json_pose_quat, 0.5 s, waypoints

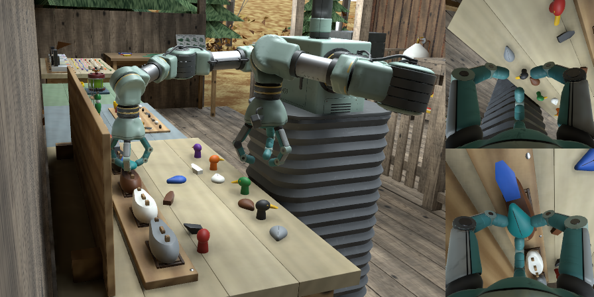R 613 1 80, 0 -2 -100, -70 71 -1, 37, tips 0 -28 133, 24 13 131, -22 12 131. L 371 351 185, 0 0 -100, 98 -18 0, 39, tips 0 28 132, 23 -14 132, -24 -14 133. Base. Camera 829 1241 507, -36 -89 -28, -93 36 4
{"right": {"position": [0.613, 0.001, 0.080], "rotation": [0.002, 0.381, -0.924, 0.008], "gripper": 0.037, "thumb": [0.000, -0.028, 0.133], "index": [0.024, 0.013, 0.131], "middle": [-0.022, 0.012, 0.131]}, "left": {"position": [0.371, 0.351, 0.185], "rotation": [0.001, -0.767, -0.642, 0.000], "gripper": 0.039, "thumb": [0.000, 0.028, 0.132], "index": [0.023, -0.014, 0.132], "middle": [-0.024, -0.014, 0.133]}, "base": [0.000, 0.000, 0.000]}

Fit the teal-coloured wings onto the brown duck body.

{"right": {"position": [0.613, 0.002, 0.072], "rotation": [-0.002, 0.363, -0.932, 0.018], "gripper": 0.023, "thumb": [0.000, -0.008, 0.120], "index": [-0.002, -0.003, 0.111], "middle": [0.003, 0.001, 0.113]}, "left": {"position": [0.371, 0.351, 0.186], "rotation": [0.000, -0.766, -0.643, 0.000], "thumb": [0.000, 0.028, 0.133], "index": [0.024, -0.014, 0.132]}}
